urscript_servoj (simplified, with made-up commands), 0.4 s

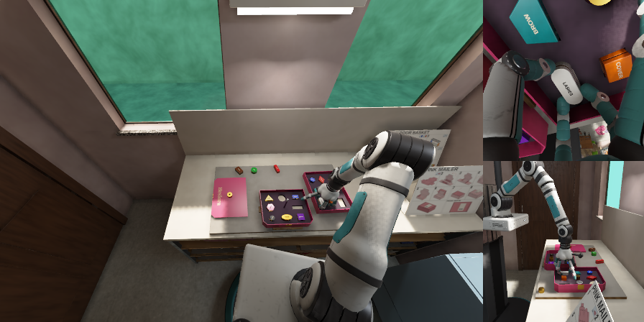R joints 20 49 104 0 27 136, 543 -172 53, 0 0 -100, -91 -42 0, 45, tips 0 -29 146, 103 -33 136, 18 25 147, -19 25 147, -104 -34 136. Torso joints 738. Base. Camera 19 201 921, 64 13 -76, 20 -98 0
servoj([0.3425, 0.8553, 1.8091, -0.0012, 0.4789, 2.3700])
rq_move(182)
set_thumb([0.000, -0.029, 0.146])
set_index([0.103, -0.033, 0.136])
set_middle([0.018, 0.025, 0.147])
set_ring([-0.019, 0.025, 0.147])
set_little([-0.104, -0.034, 0.136])
set_torso([0.738])
set_base([0.000, 0.000, 0.0000])

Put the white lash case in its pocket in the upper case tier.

servoj([0.3430, 0.8512, 1.8109, -0.0012, 0.4811, 2.3696])
rq_move(176)
set_thumb([0.000, -0.032, 0.147])
set_middle([0.019, 0.026, 0.147])
set_ring([-0.020, 0.027, 0.147])
set_little([-0.104, -0.034, 0.137])
set_base([0.000, 0.000, 0.0001])
